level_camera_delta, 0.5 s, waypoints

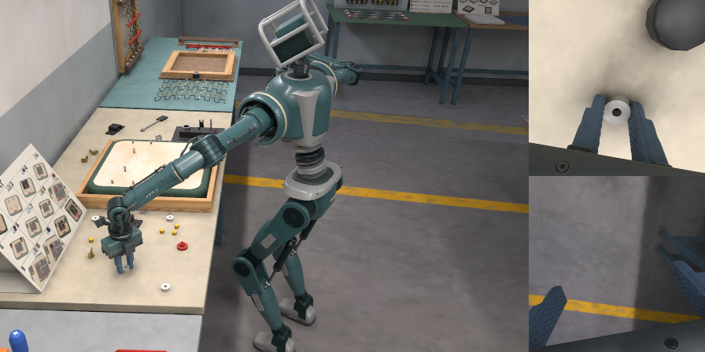R 143 845 2264, 0 100 0, -97 0 -26, 110. L -380 1016 1181, -1 100 0, 70 0 71, 25. Base. Camera 1030, 2 50 87, 100 -4 0

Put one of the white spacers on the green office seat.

R500500500 L483451571500500500494 B500500500
